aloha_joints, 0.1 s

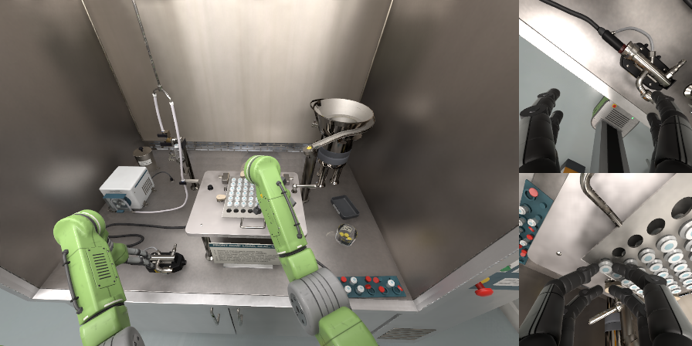R joints -23 12 54 55 102 140 94, 602 -80 251, 30 -30 -91, 70 71 0, 16, tips 18 -15 146, 18 17 146, -18 12 145, -18 -12 145. L joints 36 -20 74 55 126 140 -145, 407 434 143, 0 0 -100, 57 -82 0, 126, tips 18 74 147, 18 -74 147, -18 -74 147, -18 74 147. Torso joints 751. Base. Head 0 41. Camera 118 2 826, 75 0 -66, 0 -100 0
[0.629, -0.349, 1.299, 0.952, 2.205, 2.439, -2.528, 1.00, 0.018, 0.074, 0.147, 0.018, -0.074, 0.147, -0.018, -0.074, 0.147, -0.018, 0.074, 0.147, -0.406, 0.202, 0.936, 0.968, 1.778, 2.437, 1.635, 0.13, 0.018, -0.015, 0.146, 0.018, 0.017, 0.146, -0.018, 0.012, 0.145, -0.018, -0.012, 0.145, 0.751, 0.000, 0.000, 0.000, 0.000, 0.714]

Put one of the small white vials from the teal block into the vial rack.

[0.629, -0.349, 1.298, 0.952, 2.205, 2.439, -2.528, 1.00, 0.018, 0.074, 0.147, 0.018, -0.074, 0.147, -0.018, -0.074, 0.147, -0.018, 0.074, 0.147, -0.406, 0.200, 0.930, 0.974, 1.782, 2.431, 1.641, 0.01, 0.018, -0.012, 0.145, 0.018, 0.012, 0.145, -0.018, 0.012, 0.144, -0.018, -0.012, 0.144, 0.751, 0.000, 0.000, 0.000, 0.000, 0.714]
